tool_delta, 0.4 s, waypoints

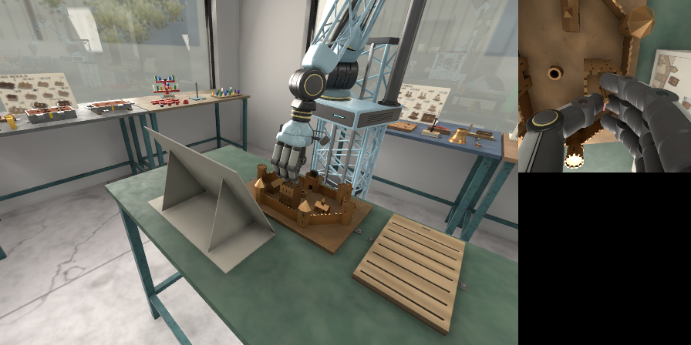R 110 356 663, -10 99 -11, -68 -14 -72, 0, tips 0 -12 175, 30 3 176, 0 9 179, -30 6 176. Base. Camera 483, 1 47 88, 100 -3 0

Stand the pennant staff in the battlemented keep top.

R500501496500500500501t500498499i500502500m500502499r500502500 B500500500
